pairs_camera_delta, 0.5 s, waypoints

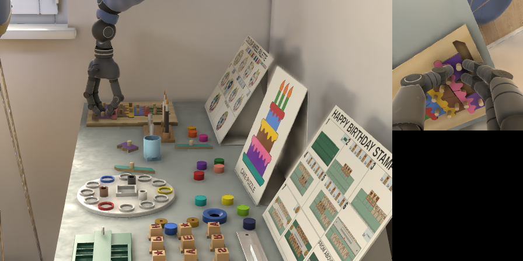R -303 -71 2160, -4 94 33, -89 -19 42, 16, tips 0 -20 177, 15 19 179, -15 18 178. Camera 648, 2 -95 -31

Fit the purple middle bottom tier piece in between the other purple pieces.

position x=+15 y=-22 z=-36 rotation rx=-0.8 ry=+6.3 rz=+1.8 grip=+1 thumb thumb_x=+0 thumb_y=+0 thumb_z=+0 index index_x=+0 index_y=+0 index_z=+0 middle middle_x=+0 middle_y=+0 middle_z=+0
